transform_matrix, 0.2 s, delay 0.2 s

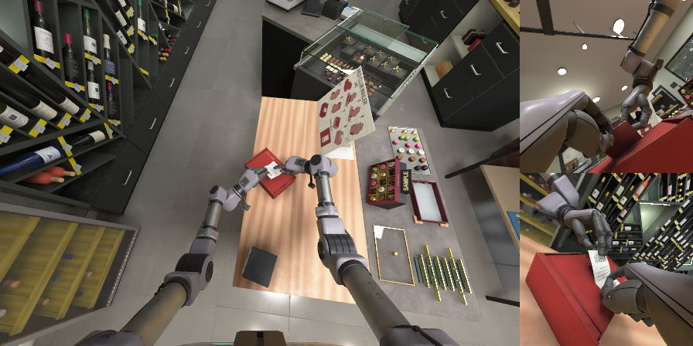R 580 -136 942, 10 20 -97, 45 86 23, 0, tips 33 78 95, 27 112 121, 5 40 64, -11 38 59, -27 36 54. L 558 -29 987, 60 -68 -42, -28 32 -91, 0, tips 15 -40 123, 21 -52 125, 5 -53 125, -12 -43 56, -28 -40 51. Base. Head 0 66. Camera 220 0 1748, 41 0 -91, 0 -100 0
right matrix: -0.888 0.449 0.104 0.580 0.461 0.864 0.203 -0.136 0.001 0.228 -0.974 0.942; gripper: 0.000; thumb: 0.033 0.078 0.095; index: 0.027 0.112 0.121; middle: 0.005 0.040 0.064; ring: -0.011 0.038 0.059; little: -0.027 0.036 0.054
left matrix: -0.746 -0.282 0.603 0.558 -0.666 0.317 -0.675 -0.029 -0.001 -0.905 -0.424 0.987; gripper: 0.000; thumb: 0.015 -0.040 0.123; index: 0.021 -0.052 0.125; middle: 0.005 -0.053 0.125; ring: -0.012 -0.043 0.056; little: -0.028 -0.040 0.051
base: 0.000 0.000 0.000
head: 0.001 1.153

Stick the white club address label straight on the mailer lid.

right matrix: -0.887 0.453 0.095 0.578 0.463 0.867 0.186 -0.137 0.001 0.209 -0.978 0.937; index: 0.026 0.105 0.124
left matrix: -0.746 -0.282 0.603 0.557 -0.666 0.317 -0.675 -0.029 -0.001 -0.905 -0.425 0.988; gripper: 0.002; thumb: 0.015 -0.036 0.124; index: 0.021 -0.057 0.125; middle: 0.005 -0.057 0.125; little: -0.027 -0.039 0.051
head: -0.001 1.153
